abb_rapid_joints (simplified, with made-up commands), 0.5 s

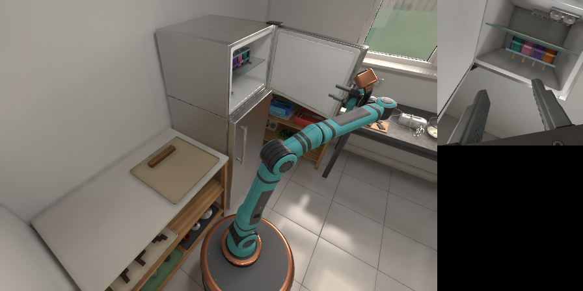R joints 105 6 78 92 108 -115, 119 -621 1325, 100 6 1, -5 86 -51, 50. Base. Camera -299 444 1835, 59 -45 -67, -61 -80 0
MoveAbsJ [104.6,6.5,77.7,92.3,107.9,-114.8], v10, fine, tool0;
g_MoveTo 50.4;
Set_base [0.0,0.0,0.0];

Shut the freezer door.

MoveAbsJ [107.8,18.8,62.8,91.0,108.7,-93.8], v300, fine, tool0;
Set_base [0.1,0.0,0.0];
